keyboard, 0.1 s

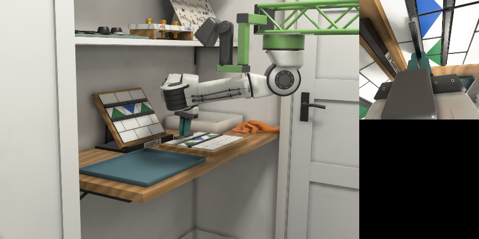R 22 371 1937, -12 99 3, 84 11 -52, 13. Base. Camera 438, 0 16 99, 100 -1 0

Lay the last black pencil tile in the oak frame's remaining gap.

> x13
